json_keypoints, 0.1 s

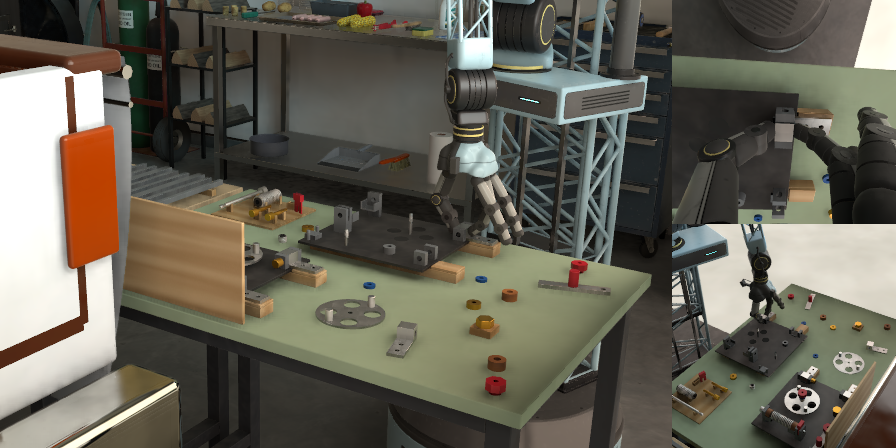R 436 229 53, -1 2 -100, -35 94 2, 18, tips 0 -22 175, 30 103 173, 0 19 177, -30 103 173. Base. Camera 1804 1549 674, -59 -75 -32, -79 61 2
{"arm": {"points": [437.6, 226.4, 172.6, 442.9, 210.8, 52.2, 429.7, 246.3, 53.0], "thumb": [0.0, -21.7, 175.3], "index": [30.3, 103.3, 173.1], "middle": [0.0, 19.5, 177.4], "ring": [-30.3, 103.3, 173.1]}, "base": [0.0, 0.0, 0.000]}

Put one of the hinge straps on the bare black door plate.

{"arm": {"points": [437.2, 225.8, 172.3, 440.0, 217.0, 52.1, 431.8, 238.9, 52.6], "thumb": [0.0, -12.2, 172.3], "index": [30.3, 104.3, 172.6], "middle": [0.0, 5.0, 171.8], "ring": [-30.3, 104.3, 172.6]}, "base": [-0.1, 0.0, 0.000]}
